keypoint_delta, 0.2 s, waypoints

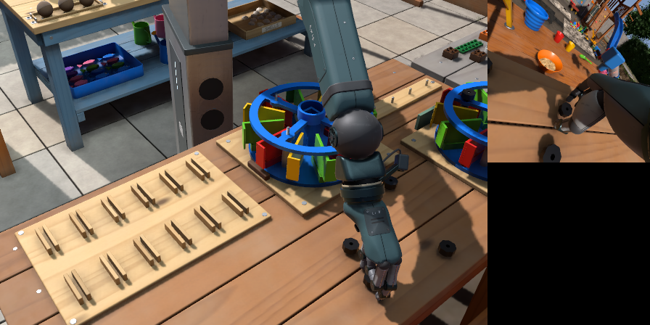R 209 672 524, 0 100 0, 21 0 -98, 29, tips 15 16 124, 15 77 125, 6 44 75. Base. Camera 680, 0 64 77, 100 0 0

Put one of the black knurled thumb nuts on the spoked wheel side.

R500500501501500493499499502t500502500i500498500m500500500 B500500500
